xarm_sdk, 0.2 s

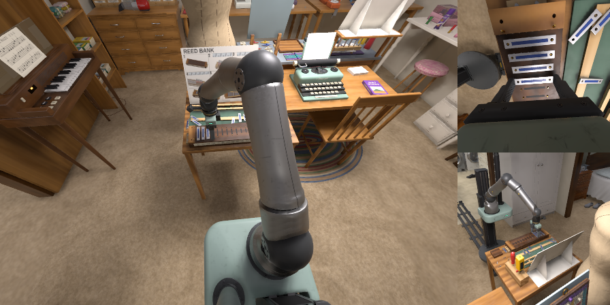R 585 171 819, 0 -1 -100, 100 0 0, 80. Camera 4 143 1452, 57 -6 -82, -10 -100 0
arm.set_servo_cartesian([584.9, 171.1, 818.9, 179.8, 0.4, 90.0])
arm.set_gripper_position(621)

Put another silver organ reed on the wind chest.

arm.set_servo_cartesian([584.9, 171.1, 813.9, 179.8, 0.3, 90.0])
arm.set_gripper_position(549)
